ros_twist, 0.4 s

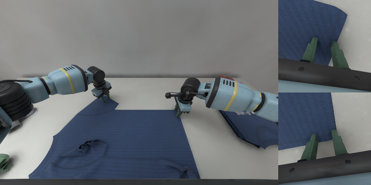R 513 -232 815, 0 1 -100, 100 1 0, 32. L 617 229 815, 1 0 -100, 84 -54 1, 32. Base. Head 0 46. Camera 192 0 1317, 70 0 -72, 0 -100 0

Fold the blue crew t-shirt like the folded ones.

right_twist: {linear: {x: -0.004, y: 0.002, z: -0.001}, angular: {x: 0.00, y: 0.00, z: 0.00}}
right_gripper: {position: 0.028}
left_twist: {linear: {x: -0.003, y: 0.002, z: 0.001}, angular: {x: 0.00, y: 0.00, z: 0.00}}
left_gripper: {position: 0.027}
cmd_vel: {linear: {x: 0.000, y: 0.000}, angular: {z: 0.000}}
head: {pan: 0.00, tilt: 0.00}
